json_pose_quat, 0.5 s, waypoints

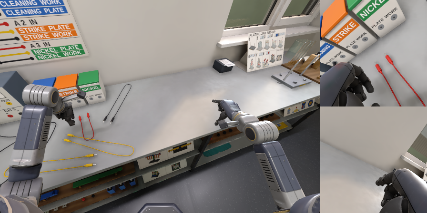R 535 -276 108, 47 15 -87, 88 0 48, 72, tips 15 -12 123, 16 105 124, 6 44 74, -10 40 66, -21 39 60. L 484 414 96, -18 0 -98, -86 -49 15, 10, tips 18 -30 107, 18 -65 108, 6 -44 74, -10 -41 66, -22 -40 59. Base. Head 0 46. Camera 113 0 582, 70 0 -72, 0 -100 0
{"right": {"position": [0.535, -0.276, 0.108], "rotation": [0.123, 0.671, 0.696, 0.225], "gripper": 0.072, "thumb": [0.015, -0.012, 0.123], "index": [0.016, 0.105, 0.124], "middle": [0.006, 0.044, 0.074], "ring": [-0.010, 0.040, 0.066], "little": [-0.021, 0.039, 0.060]}, "left": {"position": [0.484, 0.414, 0.096], "rotation": [0.043, 0.861, -0.501, -0.078], "gripper": 0.010, "thumb": [0.018, -0.030, 0.107], "index": [0.018, -0.065, 0.108], "middle": [0.006, -0.044, 0.074], "ring": [-0.010, -0.041, 0.066], "little": [-0.022, -0.040, 0.059]}, "base": [0.000, 0.000, 0.000], "head": [-0.001, 0.799]}

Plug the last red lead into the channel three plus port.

{"right": {"gripper": 0.071, "index": [0.016, 0.106, 0.124], "middle": [0.006, 0.043, 0.075], "ring": [-0.009, 0.041, 0.067]}, "left": {"position": [0.505, 0.405, 0.072], "rotation": [0.063, 0.968, -0.240, 0.044], "thumb": [0.018, -0.029, 0.107], "middle": [0.006, -0.043, 0.074], "little": [-0.021, -0.039, 0.059]}, "head": [-0.001, 0.801]}
